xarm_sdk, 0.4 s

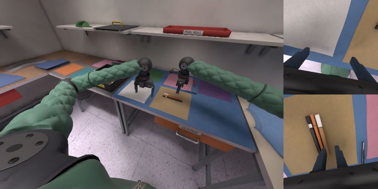R 761 15 820, 0 0 -100, 100 -5 0, 23. L 620 234 831, 0 0 -100, 0 -100 0, 110. Base. Camera 139 37 1268, 69 31 -66, 41 -91 0
right.set_servo_cartesian([761.2, 14.7, 819.6, 180.0, 0.1, 87.1])
right.set_gripper_position(176)
left.set_servo_cartesian([620.2, 234.3, 831.0, 179.9, 0.1, 0.0])
left.set_gripper_position(850)
base.move(0.0, 0.0, 0.0)

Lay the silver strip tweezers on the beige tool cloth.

right.set_servo_cartesian([826.4, -39.4, 819.8, 180.1, 0.1, 85.6])
left.set_servo_cartesian([620.4, 233.9, 831.0, 180.0, 0.1, 0.0])
base.move(0.1, 0.1, 0.0)
